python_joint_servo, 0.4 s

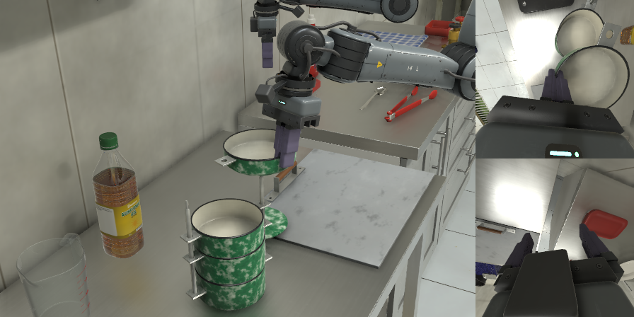R joints 18 -5 9 87 -28 -106 20, 523 -233 245, 0 0 -100, 0 -100 0, 94. L joints 13 7 24 97 -13 -101 -149, 491 460 282, 14 14 -98, 69 -73 0, 4. Torso joints 711. Base. Camera 509 1449 797, 6 -89 -46, -100 -5 -4
right.servo_j([0.312, -0.090, 0.151, 1.525, -0.490, -1.854, 0.355])
right.gripper.move(0.094)
left.servo_j([0.220, 0.127, 0.425, 1.696, -0.230, -1.762, -2.603])
left.gripper.move(0.004)
torso.move(0.711)
base.move(0.000, 0.000, 0.000)

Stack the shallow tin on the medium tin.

right.servo_j([0.312, -0.090, 0.153, 1.525, -0.490, -1.854, 0.354])
left.servo_j([0.404, 0.235, 0.449, 1.395, -0.269, -1.657, -2.665])
left.gripper.move(0.000)
